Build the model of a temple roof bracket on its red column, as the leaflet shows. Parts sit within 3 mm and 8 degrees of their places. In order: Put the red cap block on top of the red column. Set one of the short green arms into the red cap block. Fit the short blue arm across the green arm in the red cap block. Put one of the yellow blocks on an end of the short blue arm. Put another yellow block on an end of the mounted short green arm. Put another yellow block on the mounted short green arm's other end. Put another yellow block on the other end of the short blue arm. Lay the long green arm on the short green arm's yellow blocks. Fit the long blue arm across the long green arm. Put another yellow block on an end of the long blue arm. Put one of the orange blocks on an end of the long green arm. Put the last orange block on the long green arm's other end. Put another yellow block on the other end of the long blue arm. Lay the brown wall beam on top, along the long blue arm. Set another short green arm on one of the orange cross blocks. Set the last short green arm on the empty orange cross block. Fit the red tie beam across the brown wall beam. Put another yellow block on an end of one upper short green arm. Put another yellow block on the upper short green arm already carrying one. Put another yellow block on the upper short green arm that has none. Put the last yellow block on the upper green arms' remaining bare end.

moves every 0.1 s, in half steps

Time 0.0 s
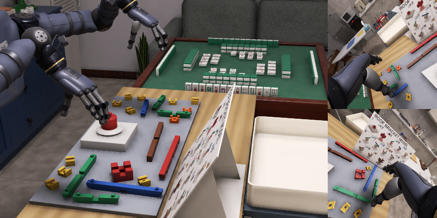C524 R447627534500600500596500473096t515488623i521606624m504606625r487607622l472604602e380605478 L484615643500600500404500527096t515512623i521394624m504394625r487393622l472396602e437607716

hold
hold
Li501500500r500511501l500502501
Li502500500m501500500r500542494l502524507
Li502500500m502500500r502563467l506554496
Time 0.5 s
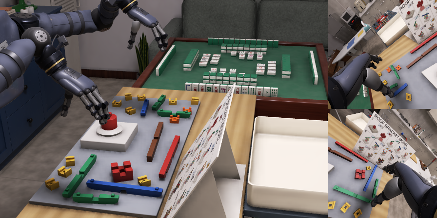C524 R447627534500600500596500473096t515488623i521606624m504606625r487607622l472604602e380605478 L484615643500600500404500527096t515512623i522395624m505394625r487425619l473412608e437607716

Lr503549448l507560468
Ll505537455
Lr501503481l501510466
Ll500500486
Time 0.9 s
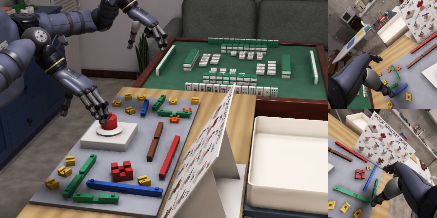C524 R447627534500600500596500473096t515488623i521606624m504606625r487607622l472604602e380605478 L484615643500600500404500527096t515512623i523394624m506394625r490460571l479462564e437607716

Lr500500498l500498495
Lr500499496l500499497 B495500500
B486500500
Lr500500498 B478500500
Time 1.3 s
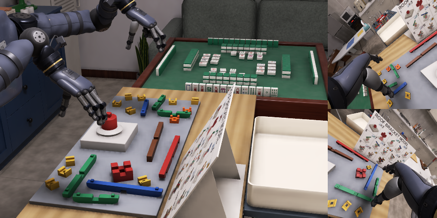C524 R444627535500600500596500473096t515488623i521606624m504606625r487607622l472604602e377605478 L481615644500600500404500527096t515512623i523394624m506394625r490460567l478461560e435607716

Lr500500499 B481500500
hold
hold
hold
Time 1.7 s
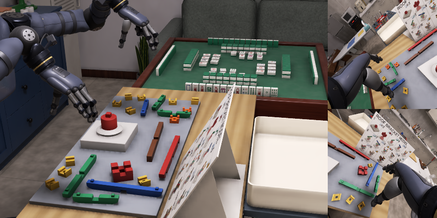C524 R440627536500600500596500473096t515488623i521606624m504606625r487607622l472604602e372605480 L477615645500600500404500527096t515512623i523394624m506394625r490460566l478461560e430607718

hold
hold
hold
hold
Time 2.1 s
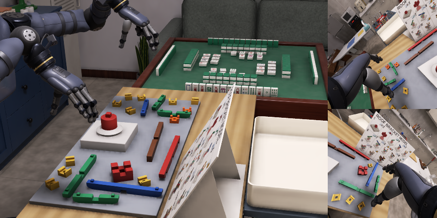C524 R440627536500600500596500473096t515488623i521606624m504606625r487607622l472604602e373605480 L477614645500600500404500527096t515512623i523394624m506394625r490460566l478461560e430607718

hold
L501502499
L501502487499504501500
L504510463497514503500e515500484
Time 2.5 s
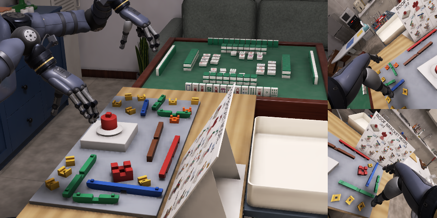C524 R440627536500600500596500473096t515488623i521606624m504606625r487607622l472604602e373605480 L477615643499600499405500530096t515512623i523394624m506394625r490460566l478461560e431607717

L510522433497524506500e527500468
L511532405496534510500e536502454
L508538378493542510500e544498437
L500544357492548509500e547496424
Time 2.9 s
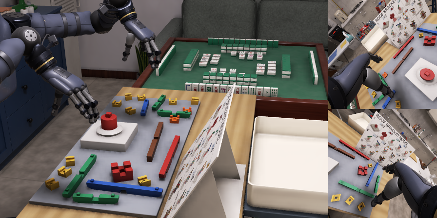C524 R440627536500600500596500473096t515488623i521606624m504606625r487607622l472604602e373605480 L479622620492600497416495555096t515512623i523394624m506394625r490460566l478461560e438607707

L493552342492550509500e548492411
L484558334492552506500e545486403
L478560331492550503500e539484395
L473560337493546499500e532482391
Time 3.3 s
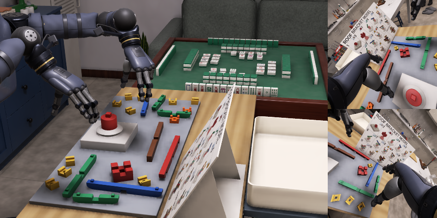C524 R440627536500600500596500473096t515488623i521606624m504606625r487607622l472604602e373605480 L475635585486599497443494582096t515512623i523394624m506394625r490460566l478461560e448604685

L470560348494544495500e523478391
Re500500500 L470560364495538490500e514478396
L475554382495532487500e505478402
L480546400495526485500e499476415
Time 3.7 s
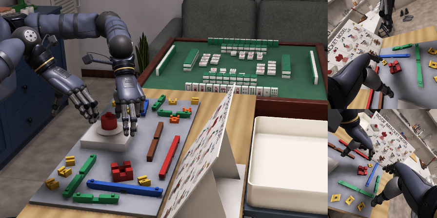C524 R440627536500600500596500473096t515488623i521606624m504606625r487607622l472604602e373604480 L469647557492600498467499594096t515512623i523394624m506394625r490460566l478461560e451599662

L486536420495522485500e495480428
L492528441495516487500e495486444
L495520461495510490500e495492463
L498510479498506493500e496492480
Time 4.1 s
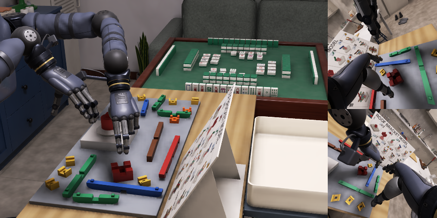C524 R440627536500600500596500473096t515488623i521606624m504606625r487607622l472604602e373604480 L467653545500600496478504597096t515512623i523394624m506394625r490460566l478461560e450596650

hold
hold
hold
hold
L500514500t500495501i500508501m500505500
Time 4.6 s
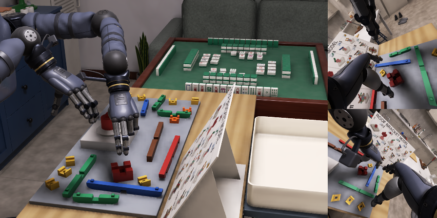C524 R440627536500600500596500473096t515488623i521606624m504606625r487607622l472604602e372604480 L468653545501600496478504597096t515512623i523394624m506394625r490460566l478461560e450596649

L500530500t500488501i500515501m500512500
L500550500t500488501i501514500m500512500
L500560500i501504500m500511500
L500554500t500495500i500502500m500505500
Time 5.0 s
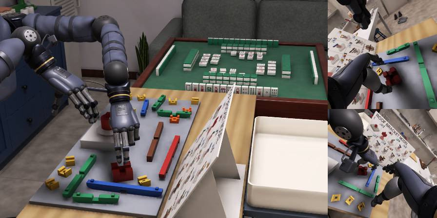C524 R440627536500600500596500473096t515488623i521606624m504606625r487607622l472604602e372604480 L468662545501600496478504597076t515500624i524410625m506407625r490460566l478461560e450601648

L500538500t500496500i500503500m500501500
L500520500497500500500t500487500i499508500m500504499r500500498l501500498
Lt500495500i500502500m500503500r500500499l501500499
L499500501500500500500t500502500i500498500m500501500r500500501
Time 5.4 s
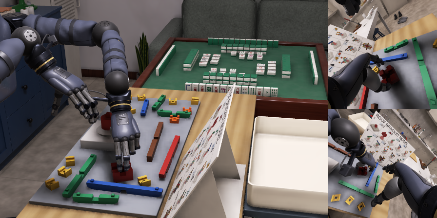C524 R440627536500600500596500473096t515488623i521606624m504606625r487607622l472604602e372604480 L468668545501600495478505597062t515490624i523415625m506412625r490460565l479461559e450605648

Lr500500501l500500501
L500502500t500501500i500501500m500502500
L501518499e498502496
L501536499
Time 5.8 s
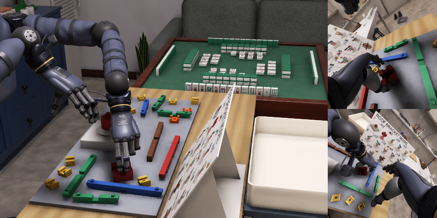C524 R440627536500600500596500473096t515488623i521606624m504606625r487607622l472604602e372604480 L468669545501600495478505597065t515494624i523413625m506413625r490460566l479461560e450605647

L500540500
L500534500
L500518500
hold
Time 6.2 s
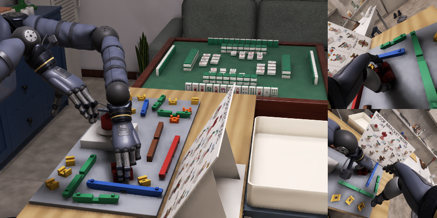C524 R440627536500600500596500473096t515488623i521606624m504606625r487607622l472604602e372604480 L468676544501600495478505597064t515493624i523414625m506414625r490460566l479461560e449609646

hold
hold
hold
R494494492 Lt500495500i500505500m501505500
R487488485 L500498500
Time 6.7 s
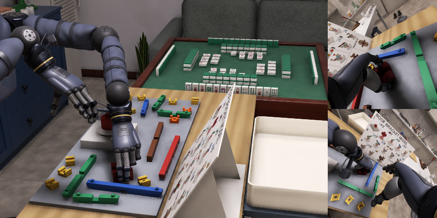C524 R440626535500600500596500473096t515488623i521606624m504606625r487607622l472604602e372604479 L468676545501600495478505597059t515491625i523417625m506416625r490460566l479461560e449609646

R484484482 L500488500i500505500m500505500
R485484481 L499474504t500496500i500505500m500505500
R485482478 L493454523499506501500t500496500i500505500m500505500
R482482478 L488438546499510501500t500496500i500505500m500505500
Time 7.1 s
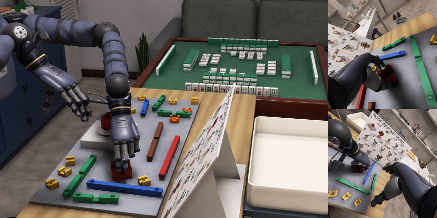C524 R436623530500600500596500473096t515488623i521606624m504606625r487607622l472604602e367603477 L467669548500600495481505598048t515486625i523423625m507422625r490460566l479461560e450606649

R481480477e484494494 L482436570500514500500t500496500i500505500m500505500e509460576
R481478477e471494490 L477440585500518500500t500496500i500505500m500505500e504462588
R479478473 L475450593500522500500t500496500i500505500m500505500
R477478471 L475454596500522500500t500496500i500505500m500505500
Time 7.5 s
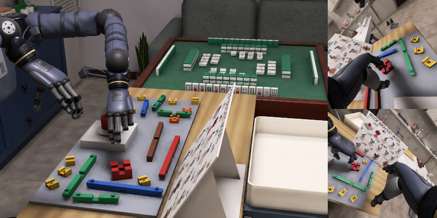C524 R432618525500600500596500473096t515488623i521606624m504606625r487607622l472604602e360601475 L462657566501600494494506600037t515481625i523429625m506429625r490460566l479461560e451599668

R476478470 L473460598501522501500t500495500i500505500m500505500
R476474470 L472462599501522501500t500495500i500505500m500505500
R477474469 L474468600501522501500t499495500i500505500m500505500e475494590
R476476470 L474474600501524501500t499495500i500505500m500505500e470498586
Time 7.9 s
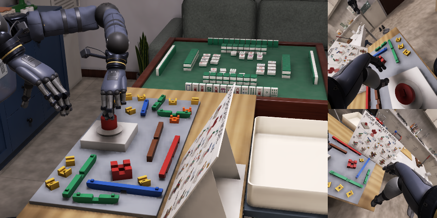C524 R426613518500600500596500473096t515488623i521606624m504606625r487607622l472604602e352600473 L457649587500600494510506599025t515476625i523435625m506435625r490460566l479461560e447598689

R476478470 L473488595501522501500t500495500i500505500m500505500e468506577
R477476471 L477504582501518501500t500495500i500505500m500505500e468510568
R480478471 L488512549501512501500t500495500i500505500m500505500e481514539
R482480473 L496514516t500495500i500506500m500505500e496512507
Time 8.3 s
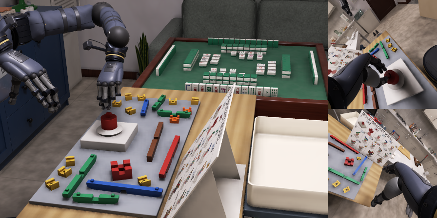C524 R422608512500600500596500473096t515488623i521606624m504606625r487607622l472604602e345599472 L453649602500600495522505598013t515470625i524442626m506442625r490460566l479461560e441599703

R482482473 L500510500t500494500i500506500m500505500e501502496
R482482475 Lt500494500i500506500m500505500
R483482480 L500500500t500494500i500505500m500505500
R485482481 Lt500494500m500504500
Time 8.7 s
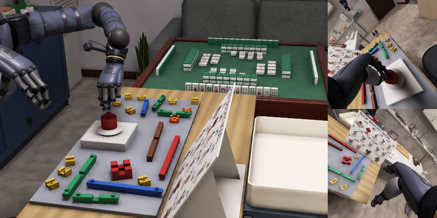C524 R418604507500600500596500473096t515488623i521606624m504606625r487607622l472604602e340599472 L453650601499600495522505597000t515463625i524448626m506448625r490460566l479461560e441600703

R485486481 Lt500494500
R486488482 Lt500496499i500502499m500502499
R491492489 Lt500493497i499504498m499504498r500500498l500500499
Lt501489496i498506498m499506498r500500497l500500497
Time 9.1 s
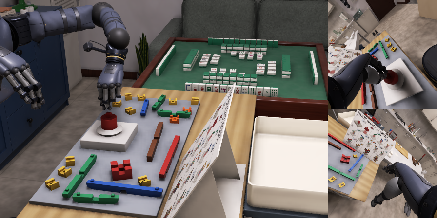C524 R415602504500600500596500473096t515488623i521606624m504606625r487607622l472604602e337598472 L453650601499600495522505598000t515459624i524450625m506450625r490460565l479461559e441600703

Lt500495498i499502499m500503499r500500497l501500497
Lt500497499m500501499r500500497
Lm500501499r500500497l500499498
Lr500499498
Lt501495499i501497501
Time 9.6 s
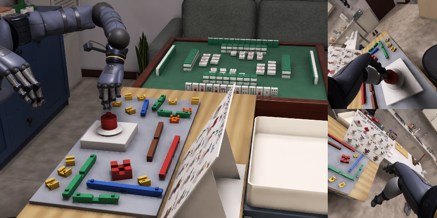C524 R415602504500600500596500473096t515488623i521606624m504606625r487607622l472604602e337598472 L453650601499600495522505598000t514460624i523452625m506450625r490460561l479460555e441600703

L504490490500498500500t501502500i502492502m501494501r500499500
L507480474500494500500t500519501i503477503m501479502r500500502l500500502
L513484447500488500500t500534501i501464501m501468502r500502503
L520498421500482500500t500531499i501471499m499470499r500502503
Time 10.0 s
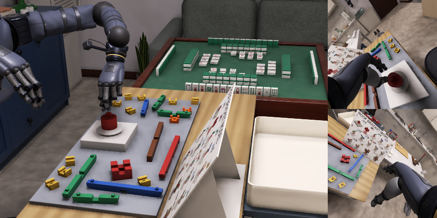C524 R415602504500600500596500473096t515488623i521606624m504606625r487607622l472604602e337598472 L454647595499600495517505598031t515477626i525431628m507430627r491460563l478460557e443598698

L524512408500480500500i498484498m499480499r500500502l500500502
L524520408500480500500t500507499i499491498m499491499r500500502e527490417
L524526411500480500500r499499502l501501502
L523530413499480499500t500501500
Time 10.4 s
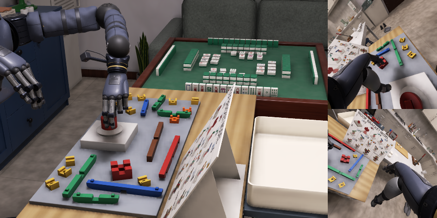C524 R416602504500600500596500473096t515488623i521606624m504606625r487607622l472604602e337598472 L460651576499600496502504600069t515495624i524412625m506411626r490460566l479460559e449597680

L523536413499480499500
L523538413500482497500
L523542415501482499500e503512413
L522546420500482500500e499514412
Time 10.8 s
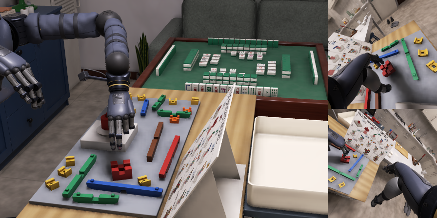C524 R416602504500600500596500473096t515488623i521606624m504606625r487607622l472604602e337598472 L464659557500600496489504599070t515496624i524411625m506411626r490460566l479461560e451599660

L517546437499486499500
L509542460499490499500
L506526481499494499500
hold
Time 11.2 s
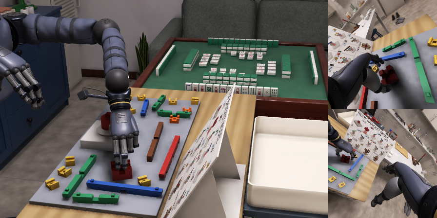C524 R416602504500600500596500473096t515488623i521606624m504606625r487607622l472604602e336598472 L467668547500600496481504598070t515496624i524411625m506411626r490460566l479461560e450603650

hold
hold
L501518499t500497500i500503500m500502499
L504538498t500494500i500506500m500505499
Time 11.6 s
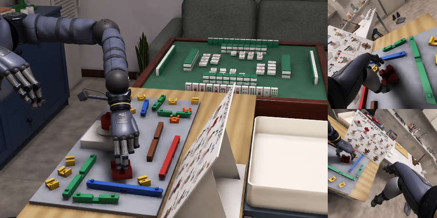C524 R415602504500600500596500473096t515488623i521606624m504606625r487607622l472604602e337598472 L467669547501600496481504598069t515495624i524411625m506411625r490460566l479461560e450604649

L503542500m500505500
L500532500t500495500i500506500m500505500
L499520499t500495500i500505500m500505500
L500510500i500505500m500505500
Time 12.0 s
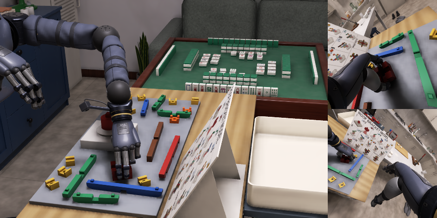C524 R416602504500600500596500473096t515488623i521606624m504606625r487607622l472604602e337598472 L467676547501600496481504598055t515488624i524419625m506418625r490460566l479461560e449609648

Lt500501500i500505500m500505500
Lt500497500i499501500m500501500
Lt501490500i499503500m500502500r500500498l500500498
Lt501484498i499504499m500503499r500500497
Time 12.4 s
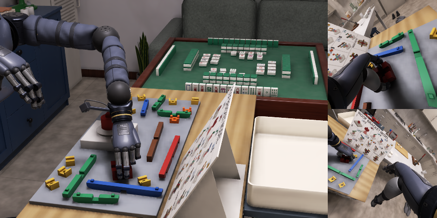C524 R415602504500600500596500473096t515488623i521606624m504606625r487607622l472604602e337598472 L468677547501600496481504598053t515488624i524420625m506420625r490460566l479461559e449609648

L499498499t501484498i500506499m500505498l501500497
L499488499t501485498i500509499m500508498r500500497
L497472503r500500497l501500498
L495452523500504500500m500508499r500500497l500500498e507466525
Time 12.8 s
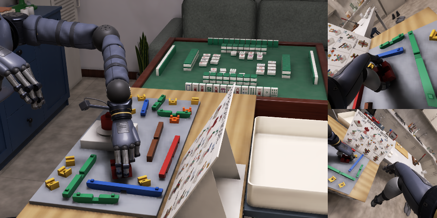C524 R416602504500600500596500473096t515488623i521606624m504606625r487607622l472604602e337598472 L467674547501600496481504598051t515486624i524420625m506420625r490460562l479461556e450608649

L489438544500510500500r500500497l500500498
L483436566500514500500
L478440580500518500500t500485498r500499497l500499498
L477448590500520500500
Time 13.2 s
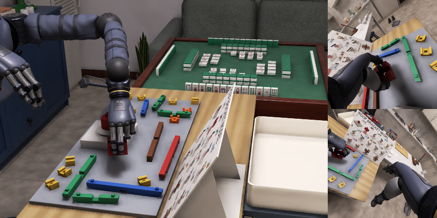C524 R416602504500600500596500473096t515488623i521606624m504606625r487607622l472604602e337598472 L464661560501600495490505599051t515486624i524420625m506420625r490460559l479460554e451600664

L475452593501520501500e492484592
L473458595500520503500r500499498l500499498e486486590
L475462596500522503500e480490590
L473468598501522501500
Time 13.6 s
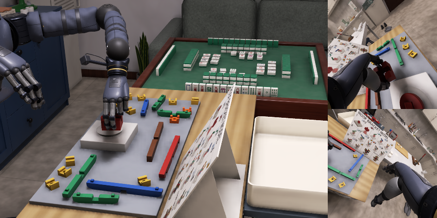C524 R415602504500600500596500473096t515488623i521606624m504606625r487607622l472604602e337598472 L459652580500600495506505600051t515486624i524421625m506420625r490459556l478459551e448597684

L475472596501522501500t501485498r500498499
L476488592501520501500
L480502579501518501500
L487512547
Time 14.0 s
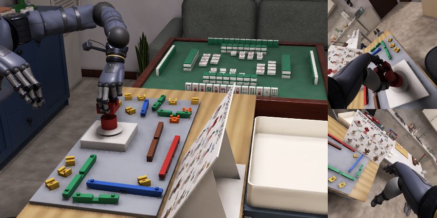C524 R415602504500600500596500473096t515488623i521606624m504606625r487607622l472604602e337598472 L454648599500600496520504598051t515486624i524421625m506420625r490457556l478459551e442599701

L496514516499504501500
L500510500
L501504499501500501500
hold
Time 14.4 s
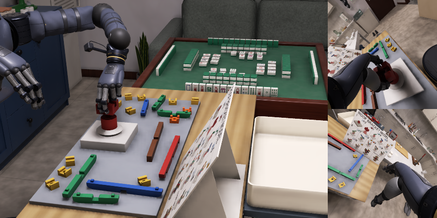C524 R416602504500600500596500473096t515488623i521606624m504606625r487607622l472604602e337598472 L453650601499600495522505597051t515486624i524421625m506420625r490457556l478459551e441601703

hold
hold
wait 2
L500502500499498499500
L500506500
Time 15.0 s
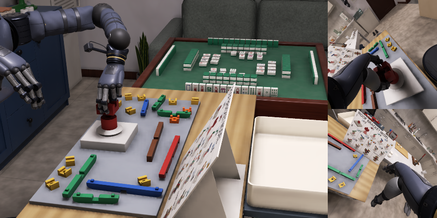C524 R415602504500600500596500473096t515488623i521606624m504606625r487607622l472604602e337598472 L453651601499600495521505598051t515486624i524421625m506420625r490457556l478459551e441601703

L500510500500498500500
L500510500e500498500
L500512500t502485498e500498500
L500512500
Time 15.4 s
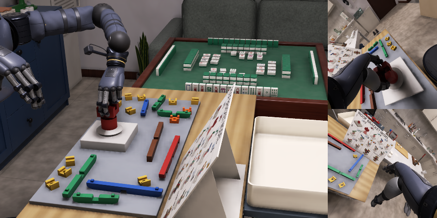C524 R416602504500600500596500473096t515488623i521606624m504606625r487607622l472604602e337598472 L453653601499600495520505598051t515486624i524421625m506420625r490457556l478459551e441601703

L499512501
L499510501
hold
hold
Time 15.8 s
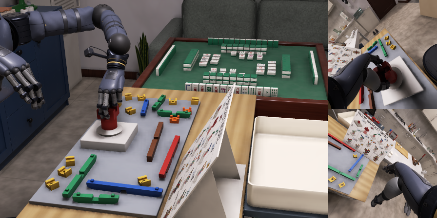C524 R416602504500600500596500473096t515488623i521606624m504606625r487607622l472604602e337598472 L453655601499600495520505598051t515486624i524420625m506420625r490457556l478459551e441602703

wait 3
L500502500t501492500i499504500m500504500
Lt501500500i500500501m500501500
Lt500501500i500499500m500499500
L500498500t500502500i500497500m500497500
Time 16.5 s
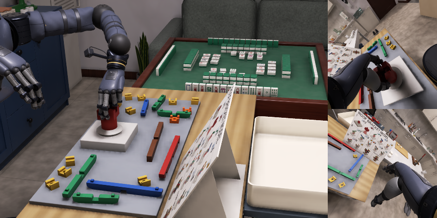C524 R415602504500600500596500473096t515488623i521606624m504606625r487607622l472604602e337598472 L453655601499600495520505598054t515488624i524419626m506419625r490457556l478459551e441602703

L499486501t500503500i500496500m500496500
L500470500t500505500i500495500m500495500r500501502l500501501
L500458500t500504500m500497500r500502506l501503503
L498452496t500502500r500502506l501502505
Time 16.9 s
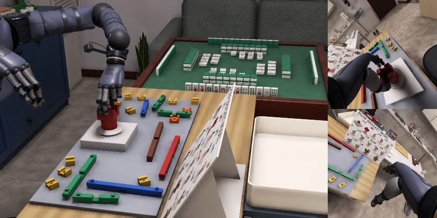C524 R415602504500600500596500473096t515488623i521606624m504606625r487607622l472604602e337598472 L453650601499600495520505598063t515492624i524414626m506414625r490458558l478460552e441600703

L496452472500498500500r500503504
L493460442r500501504l500500502e523472451
L490480416500498500500r500499503l500500502e531472428
L487500402500496500500r500499503
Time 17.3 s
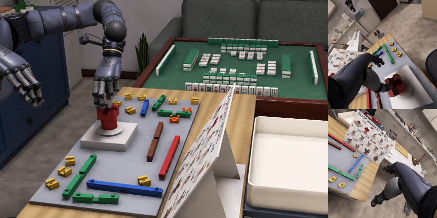C524 R415602504500600500596500473096t515488623i521606624m504606625r487607622l472604602e337598472 L452642590499600495519505598064t515493624i524414626m506414625r491460564l479461556e445595693

L487512399500496500500l500500502
L487518399500496500500
L487524399499496499500l500500502e518498400
L485526400499496499500e511498405
